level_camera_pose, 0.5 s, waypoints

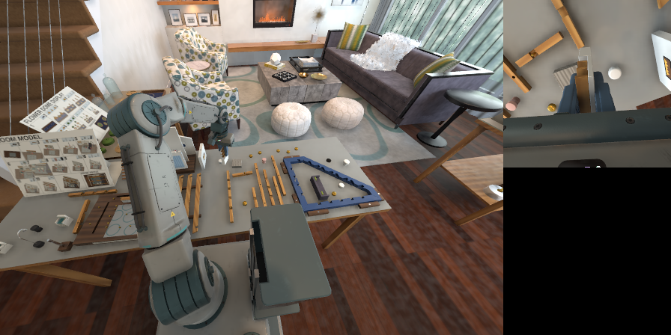R -142 601 627, 0 100 1, -97 0 24, 15. Base. Head -97 49. Camera 738, 0 75 66, 100 0 0
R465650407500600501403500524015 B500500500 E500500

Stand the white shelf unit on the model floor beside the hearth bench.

R418648389500600500422500563000
